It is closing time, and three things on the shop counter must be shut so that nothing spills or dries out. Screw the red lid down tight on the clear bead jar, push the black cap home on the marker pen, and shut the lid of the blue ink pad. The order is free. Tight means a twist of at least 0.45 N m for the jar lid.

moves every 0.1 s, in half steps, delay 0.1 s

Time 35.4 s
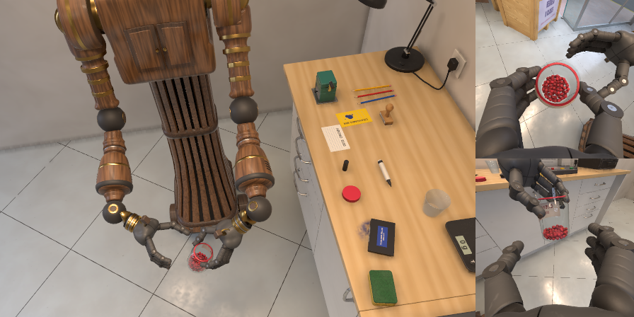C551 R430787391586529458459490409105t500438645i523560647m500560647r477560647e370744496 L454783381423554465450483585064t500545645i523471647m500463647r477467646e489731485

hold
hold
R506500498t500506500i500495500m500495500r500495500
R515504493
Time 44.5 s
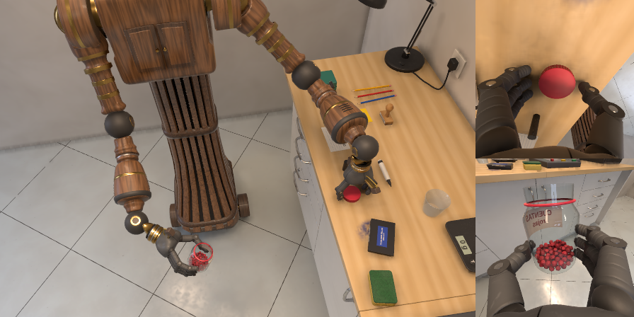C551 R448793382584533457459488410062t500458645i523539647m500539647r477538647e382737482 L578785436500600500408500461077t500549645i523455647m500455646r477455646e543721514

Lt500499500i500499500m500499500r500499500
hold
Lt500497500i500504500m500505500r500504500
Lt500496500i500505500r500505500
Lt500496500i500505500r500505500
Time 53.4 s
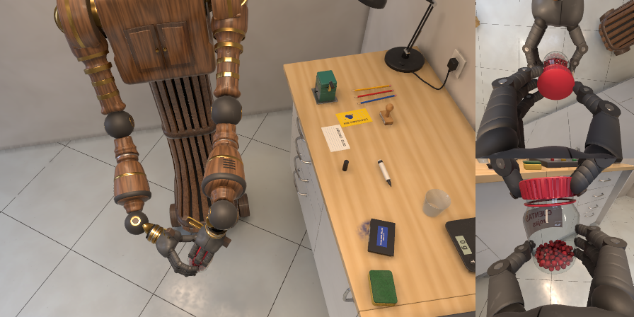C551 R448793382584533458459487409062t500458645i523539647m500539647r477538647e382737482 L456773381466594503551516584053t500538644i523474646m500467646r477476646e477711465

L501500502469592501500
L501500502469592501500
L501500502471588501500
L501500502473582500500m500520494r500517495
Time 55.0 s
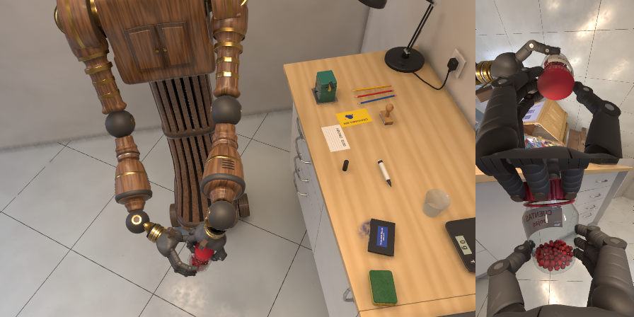C551 R448793382583533455457486411062t500458645i523538646m500538646r477538647e382737483 L455773381467594504577530444053t500538644i523473646m500467646r477476646e476710464

L502498499t500496500i500502500m500502500r500502500
L502496499t500501500i500499500m500499500r500499500
Lt500502500i500498500m500498500r500497500
L501496502t500503500i500498500m500497500r500496500
L501494502t500506500i500493500m500494500r500490500
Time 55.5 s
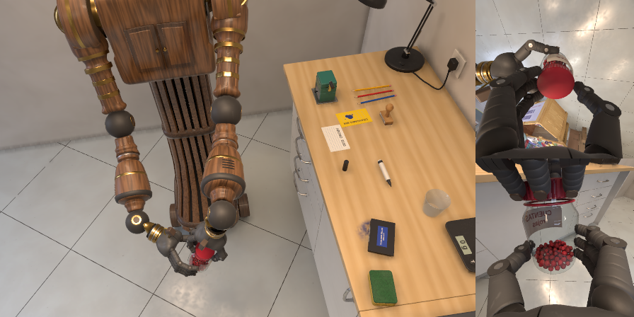C551 R448793382584533456458487410062t500458645i523538646m500538646r477538647e382737483 L456773381467594504577529443058t500540645i523470647m500464646r477475646e477710464

L503492501500502500500t500514500i500479499m500486500r500475500
L504488501t500521500i500474500m500479501r500467499
L506484500501496502500t500518500i500476500m500480501r500473500
L509482501503488503500m500488500r500486500
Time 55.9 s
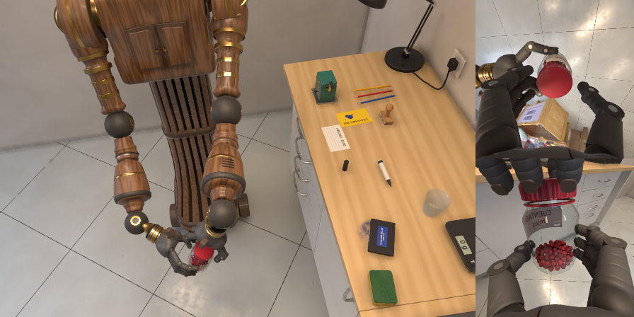C551 R447793382584533457459487410062t500458645i523538646m500538646r477538647e382737482 L456771381468594504576529442082t500551645i523453647m500451647r477453647e477711464

L511482503506474506500
L514486506512460511500t500502500
L515494508518448515500
L515500508521438519500
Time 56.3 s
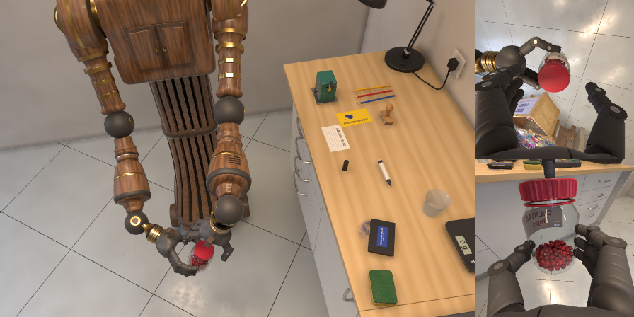C551 R447793382584533458460487409062t500458645i523538646m500538646r477538647e382737482 L459768382462593502584535459105t500562645i523439647m500440647r477439647e479713466

L516502510523434520500
L514504510526432521500
L514504510528434523500
L514504510531436524500
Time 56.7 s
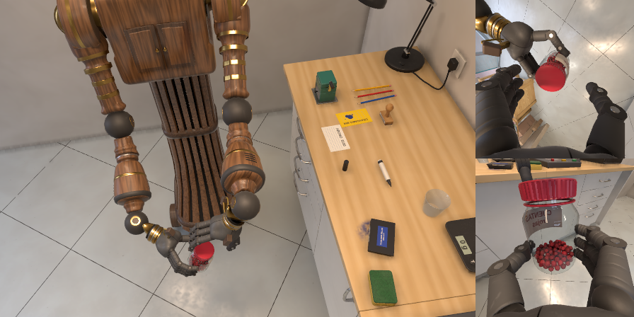C551 R448793382584533458460487409062t500458645i523538646m500538646r477538647e382737482 L462768383449586496586551510106t500563645i523439647m500439647r477439647e485719471

L516502510533436525500
L516504510533436525500
L513504508536438526500
L514504510538440528500
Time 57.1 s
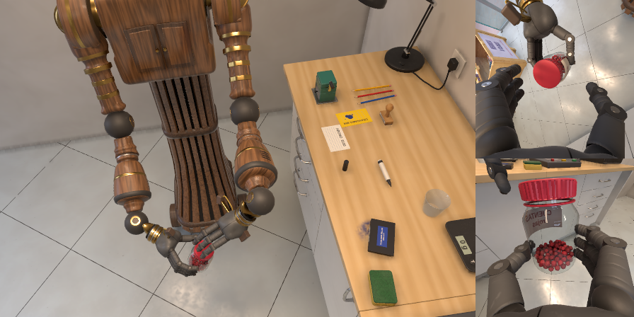C551 R448793382584533458460487409062t500458645i523538646m500538646r477538647e382737482 L465769385438577488558555560106t500563645i523439647m500439647r477439647e490725477

L514502510539442530500
L514504510539444530500
L513504508541446531500
L513506508542446533500
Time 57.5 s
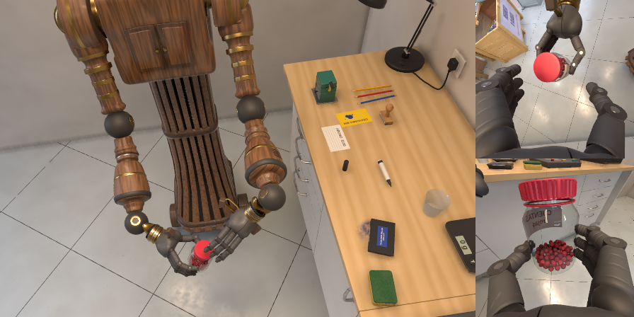C551 R448793382584533458460487409062t500458645i523538646m500538646r477538647e382737482 L467770387429568480512540591106t500563645i523439647m500439647r477439647e495729484

L508508506544448534500
L506512506544452534500
L503512503539458532500
L501512504534464527500
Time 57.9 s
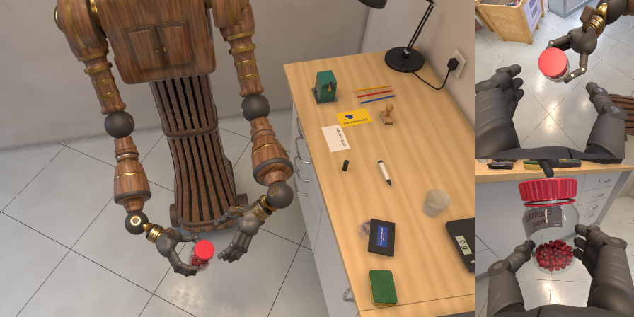C551 R448793382584533458460487409062t500458645i523538646m500538646r477538647e382737482 L469771388423557471469505595106t500563645i523439647m500439647r477439647e499732489

L501508502523474520500
L501504502514486512500
L500500500508494506500
hold
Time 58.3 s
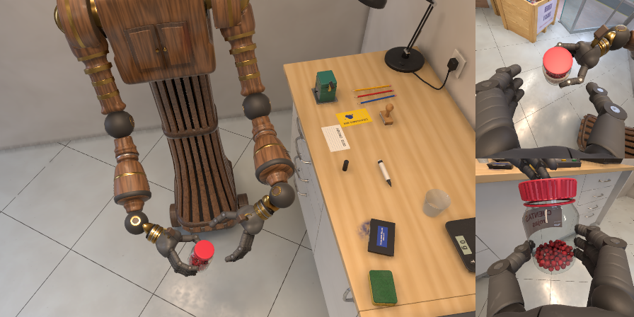C551 R448793382584533458460487409062t500458645i523538646m500538646r477538647e382737482 L470773388421551466451481585106t500563645i523439647m500439647r477439647e500734492

hold
hold
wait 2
L498498501
hold
